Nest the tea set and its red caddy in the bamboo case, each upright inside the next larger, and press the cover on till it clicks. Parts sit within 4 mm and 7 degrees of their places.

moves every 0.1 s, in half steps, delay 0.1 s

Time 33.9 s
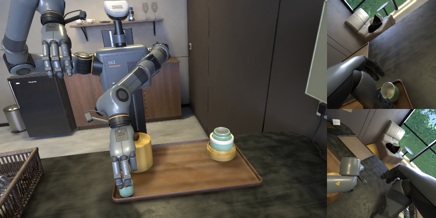C522 R424523406500600500529500404096t517487622i529606623m506607625r482607621e348520461 L463597367500600499479501598057t517490624i527417625m506417625r487460567e483536479

L502530500496536499500t500499500m500501500
L502524500498526500500t500494500i499506500m500506500
L498518500t500488500i499511500m500512500
L498510500500502502500t500488500i499512500m500512500
Lt500489500i499512500m500513500
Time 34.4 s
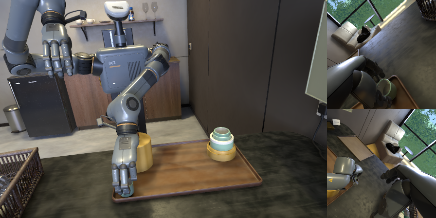C522 R424523405500600500529500404096t517487622i529606623m506607625r482607621e348521461 L463603367500600497497503600042t517483624i526424625m506425625r487460567e489537478

L502500500t500501500i499507500m500501500
Lt501494499i500502499m500503498r500500498
Lt501487497i500503498m500504497r500500497
Lt502482496i500504498m500506497
L502492500t501486497m500505498r500500497
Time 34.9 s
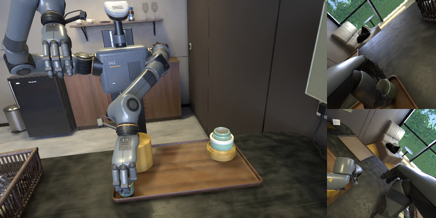C522 R424523405500600500529500404096t517487622i529606623m506607625r482607621e348521461 L463603367499600497497503600037t517481624i526428625m506428624r487460565e489538478

L503478503t501487498i499507499m500508498r500500497
L524462511500498500500i499508499m500509498r500500497
L552456526500492500500t501487498r500500497e585428506
L576454537500488500500t501485497r500500497e597420515
L588458546500488500500t501483497e597426526
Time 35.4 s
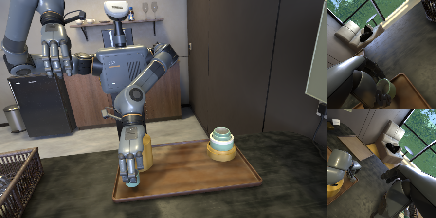C522 R424523405500600500529500404096t517487622i529606623m506607625r482607621e348521461 L470595371500600497493503600037t517481623i526428625m506428624r487460561e500528479

L595460550502488500500r500499497e594436537
L597464550502488500500e585446541
L598466548502488500500e576454546
L598468548502486500500e569460548
L597470550502486500500m500509498r500499499e564466551
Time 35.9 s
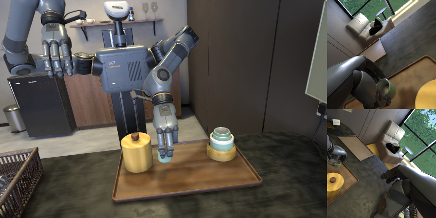C522 R424523405500600500529500404096t517487622i529606623m506607625r482607621e348521461 L498585385500600498480502598037t517481623i526428625m506428625r487459557e528510491

L599470551502488498500e562470555
L599470551502488498500e557474558
L598470548502488500500e551478558
L597474550502488500500e546482559
L597474550502488500500e544486559
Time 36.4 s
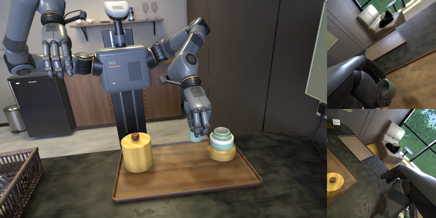C522 R424523405500600500529500404096t517487622i529606623m506607625r482607621e348521461 L525577399500600499469501595037t517481623i526428625m506428625r487458557e543503508

L590480547502488500500e537492553
L581488541502488500500e529496545
L561498532502488498500
L539508519502490498500
L519510508
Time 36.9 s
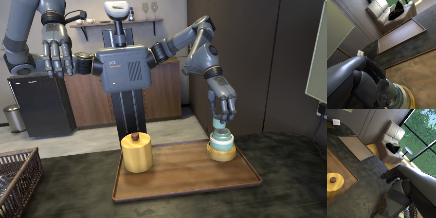C522 R424523406500600500529500404096t517487622i529606623m506607625r482607621e348521461 L543575409500600500460500591037t517481623i526428625m506428625r487458557e550502518

L507506504
hold
hold
hold
L500508500498500500500
L500518500498500498500
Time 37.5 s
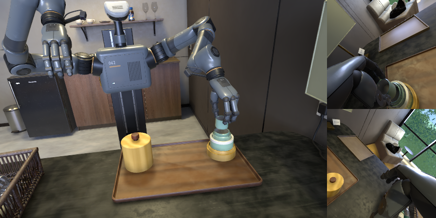C522 R424523405500600500529500404096t517487622i529606623m506607625r482607621e348521461 L544576410500600500458500591037t517481623i526428625m506428625r487458557e550502519

L502528500
L500530500
L500528500
L500524500t501488498i500506499m500507498r500499500
L500516500t500496500i500502500m500502500r500499500
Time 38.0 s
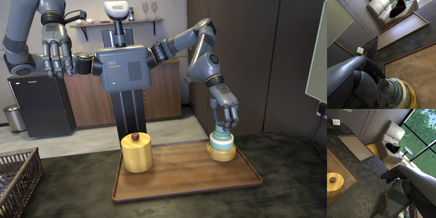C522 R424523405500600500529500404096t517487622i529606623m506607625r482607621e348521461 L545583410501600500459501591037t517481623i526428625m506428625r487458557e551505517

L500510500t500501500i500499500m500499500r500501500
L500504500t500501500i500499500r500501500
Lt500501500i500498500m500498500
Lt500502500i500497500m500497500
L500498500t500505500i501494500m500492500r500500502
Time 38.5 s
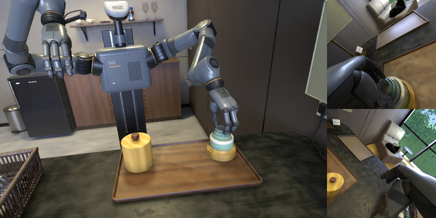C522 R424523405500600500529500404096t517487622i529606623m506607625r482607621e348521461 L545585409501600500459501591041t516483624i526426625m506426625r487458557e551506517

L500484500t500508500i501491500m500488499r500501505
L496468501498498500500t501500500i500498500m500497500r500501505e496482507
L474460507498486500500t500498500m500502500r500501506
L446464511500474500500t500496500m500505500r500501505
L421488513502468500500r500500504
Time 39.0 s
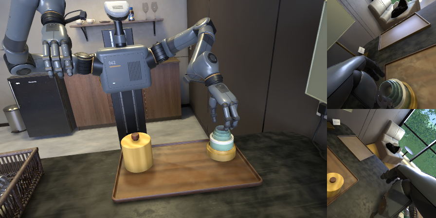C522 R425523406500600500529500404096t517487622i529606623m506607625r482607621e348521461 L541579410501600499452502588049t517486624i526421625m506420625r487459563e549502517

L406514516500466502500r500500503e467488462
L400528517500466502500e461490454
L400528519500468500500e454494447
L398528518500468500500e447498443
L398530518502468502500e443504442
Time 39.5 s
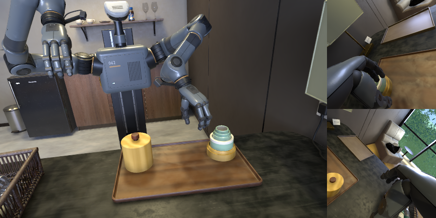C522 R424523405500600500529500404096t517487622i529606623m506607625r482607621e348521461 L518582414501600499430501571047t517485624i526422625m506421625r487460567e541500508

L398528518502468502500e437508443
L400528519500468500500e431510444
L400528519500468500500e424516444
L402526517500468502500e425520451
L413524515502468502500e429524458
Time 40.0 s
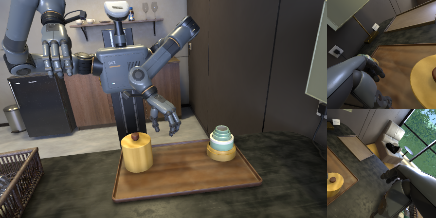C522 R424523405500600500529500404096t517487622i529606623m506607625r482607621e348521461 L488591419501600500410501544047t517485624i526422625m506421625r487460567e520504490

L427520515502468502500e436524465
L448514511500474500500
L468508507500482500500
L483504502
hold
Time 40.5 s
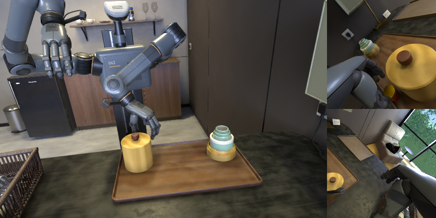C522 R424523405500600500529500404096t517487622i529606623m506607625r482607621e348521461 L473595422500600500402500522047t517485624i526422625m506421625r487460567e508508484

L502500500500500500500
L502500500
L500502500
L500512498
L502522498
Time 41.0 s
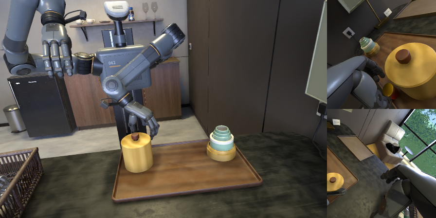C522 R424523405500600500529500404096t517487622i529606623m506607625r482607621e348521461 L473595422500600500402500521047t517485624i526422625m506421625r487460567e508508484

L504526499
L502526500t500497500i500503500m500503500
L500522500t500492500i499509500m500509500
L500514500t500488500i499512500m500512500
L500506500t500488500i499513500m500513500
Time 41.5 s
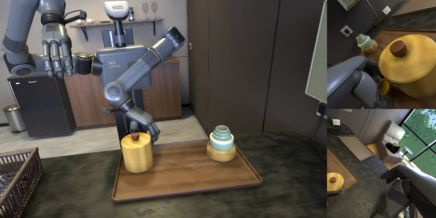C522 R424523405500600500529500404096t517487622i529606623m506607625r482607621e348521461 L473601422500600500402500522042t517483624i526425625m506424625r487460567e508512483

Lt500489500i499514500m500513500
Lt501498499i500502499m500501499
Lt501491497i500504498m500502497r500500498
Lt502484495i500505497m500504496r500500497
L500498500t502483495i499507497m500506497
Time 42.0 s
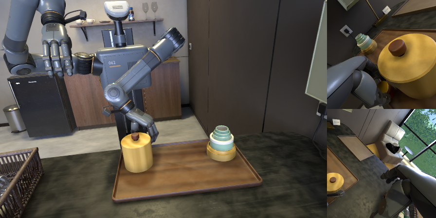C522 R424523405500600500529500404096t517487622i529606623m506607625r482607621e348521461 L473602422500600500402500522028t517477624i525433625m506433625r487460566e508512483

L502486500t501484496i499510497m500508497r500500497
L510474500500502500500m500508498r500500497
L536464502500514500500i499510498e536468520
L563458502500526500500r500500497e562454536
L585456503500530500500e579456548
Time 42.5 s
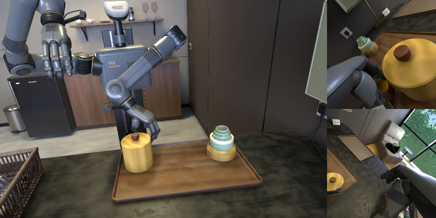C522 R424523405500600500529500404096t517487622i529606623m506607625r482607621e348521461 L478597422500600500404500529026t516475623i525433625m506433625r487460561e515506487

L598456501500532500500e586462558
L601458498500532500500m500508497r500499497e584470564
L600458493500532500500e577478566
L599458489500532500500e571484567
L600458485500532498500e563490565
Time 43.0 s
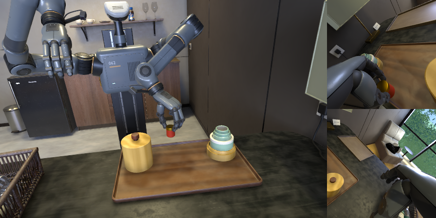C522 R424523405500600500529500404096t517487622i529606623m506607625r482607621e348521461 L502586422500600500415500553026t516475623i525433625m506433625r487459558e533499500

L598458481500532498500r500499499e554496561
L597458477500532500500e545502557
L596458472500532500500e536504549
L593462469500532498500e529506537
L585472470500534498500e521508525
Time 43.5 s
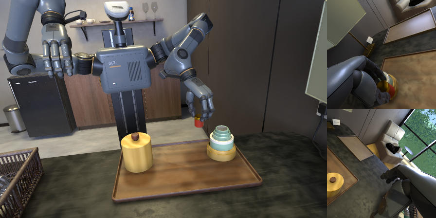C522 R424523405500600500529500404096t517487622i529606623m506607625r482607621e348521461 L528575416500600500435500576026t516475623i525433625m506433625r486458556e547499516

L572484473500532500500
L547500482500526500500
L525510489498518500500
L509510496498510500500
hold
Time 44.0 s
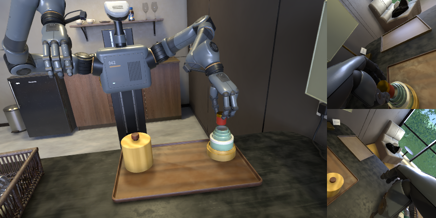C522 R424523405500600500529500404096t517487622i529606623m506607625r482607621e348521461 L544572410500600500457500590026t516475623i525433625m506433625r486458556e551502520

hold
hold
hold
L498510500
L498522498
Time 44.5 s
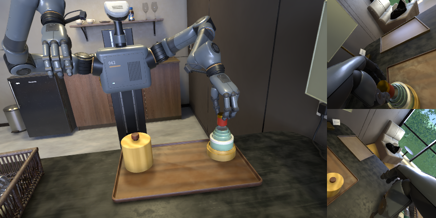C522 R424523405500600500529500404096t517487622i529606623m506607625r482607621e348521461 L544573410500600499458501591026t516475623i525433625m506433625r486458556e551502520

L498530498
L498530498
L500528500
L500524500t502488498i499507498m500506498
L500518500t501496499i500502499m500502499
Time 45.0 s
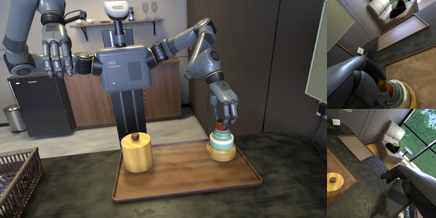C522 R424523405500600500529500404096t517487622i529606623m506607625r482607621e348521461 L544580409500600500458500591026t516475623i525433625m506433625r486458556e551505518

L500512500t500501500i500499500m500499500
L500506500i500498500m500498500
Lt500501500i500498500m500498500
Lt500502500i500498500m500498500
L500496502t500506500i501493500m500494500r500501502
